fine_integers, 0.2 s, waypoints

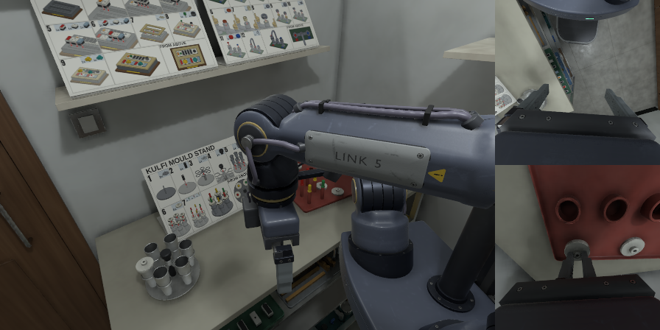R -107 -866 50, 11 -29 -95, 94 35 0, 15. L 376 23 376, 0 0 -100, 0 100 0, 110. Base. Camera 424 317 727, -5 -86 -51, -99 11 -9
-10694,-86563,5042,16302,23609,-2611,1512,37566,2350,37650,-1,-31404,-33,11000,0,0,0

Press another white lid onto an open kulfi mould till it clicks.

-7466,-83968,9571,16130,23728,-2556,0,37571,2403,37652,-1,-31405,-10,11000,0,-3,3
